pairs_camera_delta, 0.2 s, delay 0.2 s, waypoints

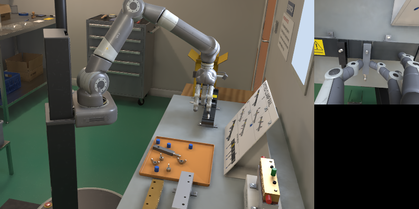R 234 -17 1727, -4 91 40, -21 39 -90, 14, tips 0 -21 174, 30 95 176, 0 16 176, -30 98 175. Base. Camera 730, 5 -92 -38

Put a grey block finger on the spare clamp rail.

position x=+0 y=-4 z=-2 grip=+3 thumb thumb_x=+0 thumb_y=-2 thumb_z=+0 index index_x=+0 index_y=+0 index_z=+0 middle middle_x=+0 middle_y=+1 middle_z=+0 ring ring_x=+0 ring_y=+1 ring_z=+0 | base forward=+1 left=+0 turn_left=+0.0
